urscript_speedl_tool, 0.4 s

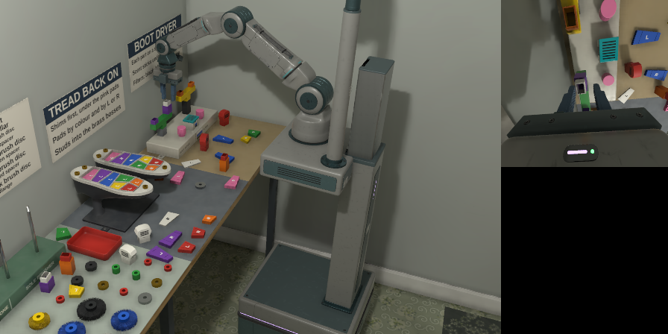R -313 973 2134, -1 100 1, 92 1 -38, 34. Base. Camera 1174, 2 52 85, 100 -3 0

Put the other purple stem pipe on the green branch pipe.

speedl(in_tool([0.035, 0.113, -0.067, -0.01, 0.01, 0.43]), a=5)
rq_move(177)
set_base([0.000, 0.000, 0.000])
